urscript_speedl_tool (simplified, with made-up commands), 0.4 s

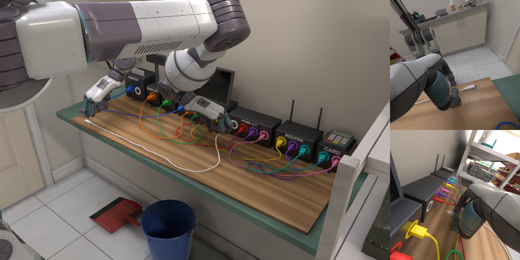R 94 670 1106, 35 94 2, 74 -26 -62, 0, tips 25 44 133, 28 68 135, 9 57 77. L -401 664 1254, -25 96 14, 52 1 86, 14, tips 24 -34 133, 26 -83 135, 9 -54 92. Base. Camera 730, 0 51 86, 100 0 0

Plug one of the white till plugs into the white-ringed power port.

right: speedl(in_tool([0.076, -0.003, 0.026, 0.04, 0.04, -0.21]), a=5)
right: rq_move(255)
right: set_thumb([0.002, 0.009, -0.004])
right: set_index([0.002, -0.009, -0.003])
right: set_middle([0.000, -0.002, 0.002])
left: speedl(in_tool([0.000, 0.000, 0.000, 0.00, 0.00, 0.00]), a=5)
left: rq_move(224)
left: set_thumb([0.000, 0.000, 0.000])
left: set_index([0.000, 0.000, 0.000])
left: set_middle([0.000, 0.000, 0.000])
set_base([0.000, 0.000, 0.000])
